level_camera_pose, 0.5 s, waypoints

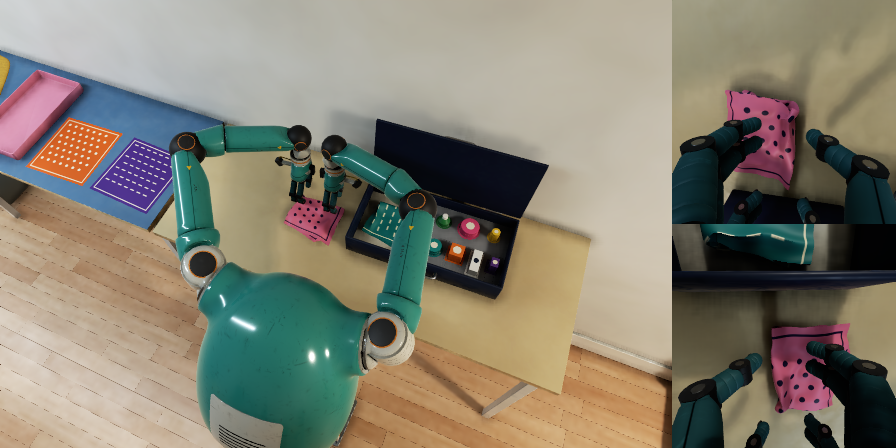R -57 1255 808, -3 100 -9, -35 -10 -93, 48, tips 0 -33 145, 12 32 147, -12 32 147. L -158 1256 847, -4 99 -9, 36 10 93, 48, tips 0 33 145, 12 -32 146, -12 -32 147. Base. Camera 1329, -4 87 50, 100 4 0
R486814452497600491465490407048t500500500i500500500m500500500 L461814462496599491536510593048t500500500i500500500m500500500 B500500500

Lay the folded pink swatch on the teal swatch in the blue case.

R486827452497600491466490406040t500505500i500495500m500496500 L460827461496599490535510593041t500495500i500504500m500505500
